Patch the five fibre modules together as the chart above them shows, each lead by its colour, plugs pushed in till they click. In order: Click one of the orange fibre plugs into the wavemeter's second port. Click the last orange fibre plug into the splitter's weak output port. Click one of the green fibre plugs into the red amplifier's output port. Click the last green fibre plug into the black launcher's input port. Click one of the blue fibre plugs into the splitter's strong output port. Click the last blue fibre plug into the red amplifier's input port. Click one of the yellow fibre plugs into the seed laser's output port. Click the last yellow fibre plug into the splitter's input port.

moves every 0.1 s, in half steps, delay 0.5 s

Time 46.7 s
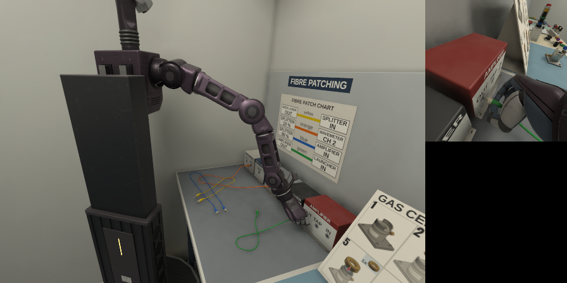C520 R582635400540588527530515406002t515528590i516547591m506538554r491536548l482534544e530535425

Rm500500499
hold
hold
R505498507498508500500
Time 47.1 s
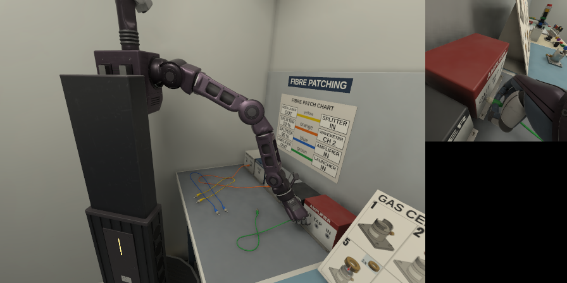C520 R584635400540588527530515406000t514530589i516547591m506537554r491536548l482534544e530535426

R506498509498516500500
R509496513500516500500
R510496510500512500500
R512496510
R512496510
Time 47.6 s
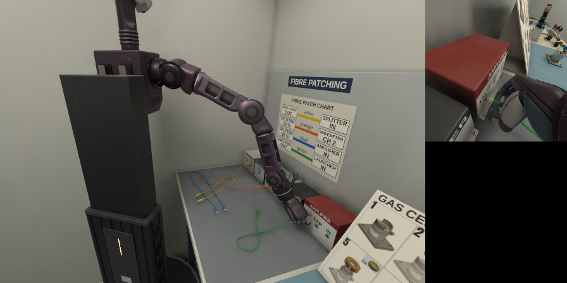C520 R584635400540588527530515406000t514531589i515547591m506538553r491536547l481535543e530535426

R512496510500500500500
hold
hold
hold
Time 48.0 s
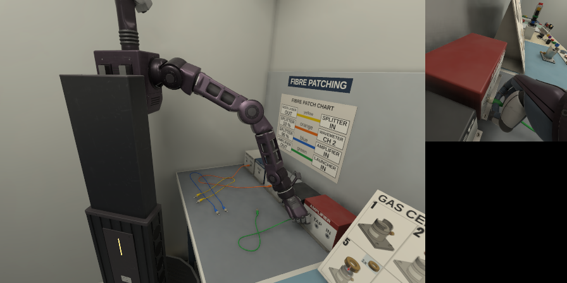C520 R585635401541588523521515403000t514531589i515548591m506538553r491536547l481535543e530537430

R507496507
R503496504
R498496502
R496498503
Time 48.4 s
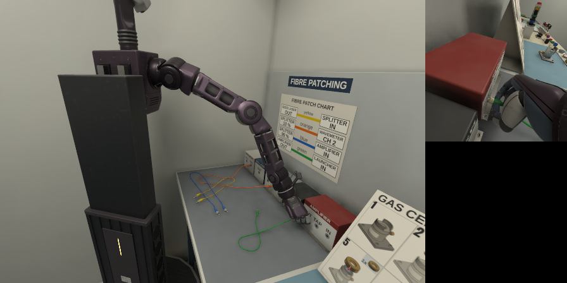C520 R585635401541588522519515403000t513532589i515548591m506538553r491536547l481535543e530538431

R496498503
hold
hold
Rt504519487i505479486
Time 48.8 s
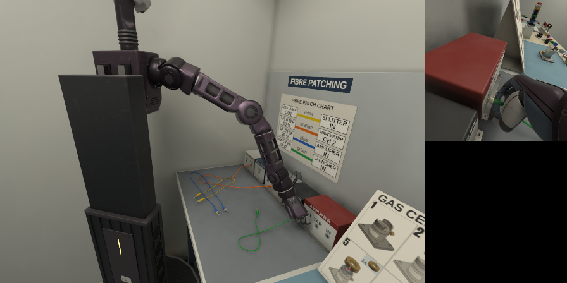C520 R585635401541588522519515403000t513532589i515548591m506538553r491536547l481535543e530537431

R496496501t501507496i501492496
R485486495t500499500i500501500
R472474491t500497500i500503500
R459466488t500496499i500504499
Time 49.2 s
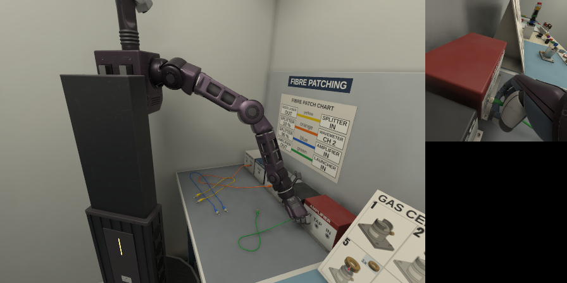C520 R585635401541588522520515403000t513532589i516548591m506538553r491536547l481535543e531536430

R450464485t500491501i499508500m500499504r500500501l501498502
R431470479m500498506r500498506l500499502
R418474477m500499506l500499503
R427470479m500500505r500500502
R446466486t501500500r500500502
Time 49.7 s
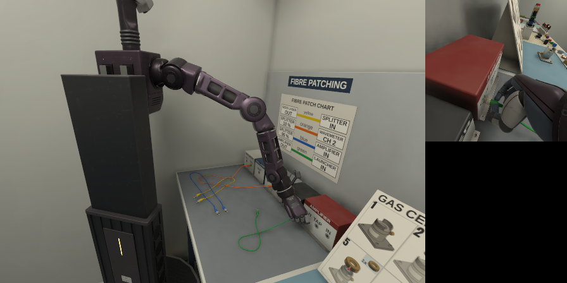C520 R583634400541588522520515403001t514530590i515549591m506538553r491536547l481535543e532532428

R470476493m500500502l501498503
hold
Rm500500501r500500502l501499502
Rl500500501
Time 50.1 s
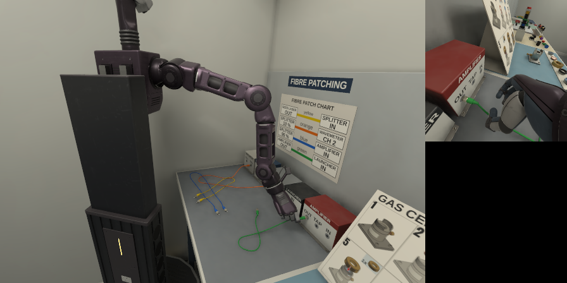C520 R569627396542588522520515403013t513521590i514557591m506536558r491534552l481534545e535522423

hold
Rl500501501 B498497500
B493487501
B486474502
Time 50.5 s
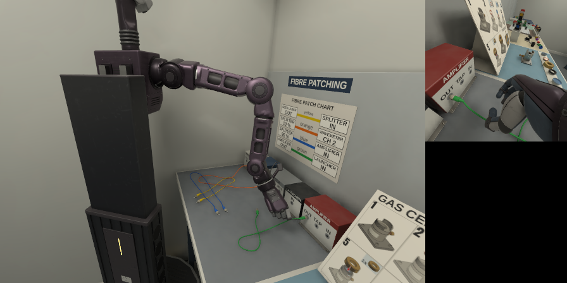C520 R562622394542588522520515403013t514522590i514558591m506536562r491534554l482532548e535517421

B482466502
B481465501
B485472501
B491484501
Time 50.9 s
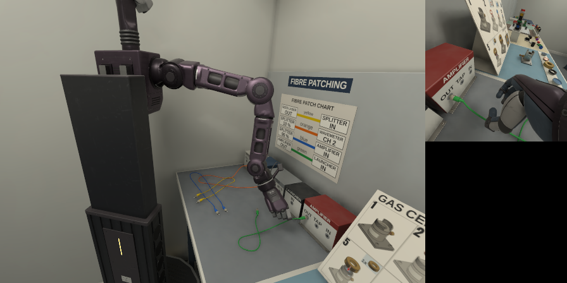C520 R562622394541588522520515403013t514522590i514558591m506536562r491534555l482532549e536517421

hold
hold
hold
hold
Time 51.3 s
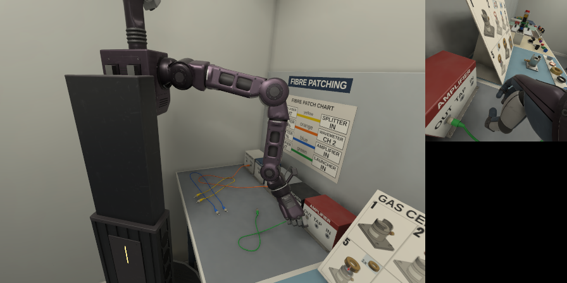C520 R574623384541588523520515403013t514522590i514558591m506536562r491534555l482533550e546517412

hold
hold
hold
hold
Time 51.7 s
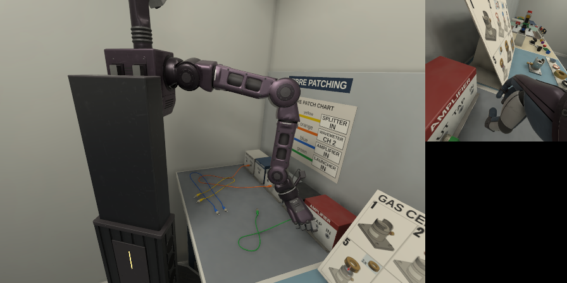C520 R577622381541588522520515403013t514522590i514558591m506536562r491534555l482533550e550516409

hold
hold
R492502510498488498500
R481504518498474498500
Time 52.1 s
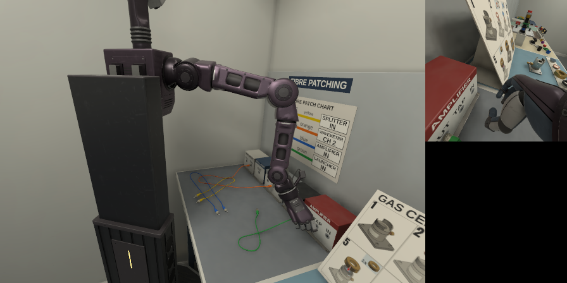C520 R577623381541588523520515403013t514522590i514558591m506536562r491534555l482533550e550517409

R472504526498466498500
R471502528497462496500
R471502528497462496500
R471502528495460497500
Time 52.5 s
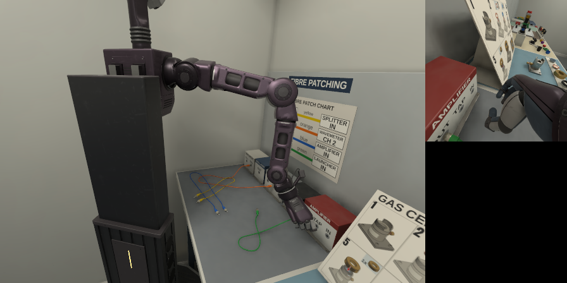C520 R577622381541588523520515403013t514522590i514558591m506536562r491534555l482533550e550517409

R471502530495460497500
R471502530497462496500
R473500530499462496500
R473500528499460496500
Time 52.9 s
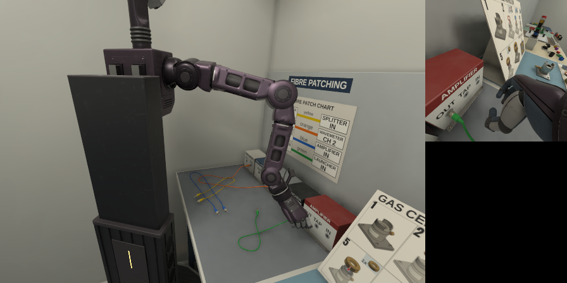C520 R573623386537588529541513410013t514522590i514558591m506536562r491534555l482533550e549519409

R471500528497460496500
R471502528497462496500
R471504530499462496500
R473504530499462496500
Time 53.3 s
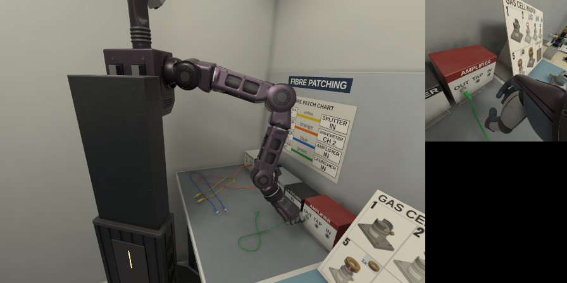C520 R567624391530588535562510422013t514522590i514558591m506536562r491534555l482533550e549522409

R473504530499460496500
R473504528499462496500
R473506528499462496500
R473508528501462496500
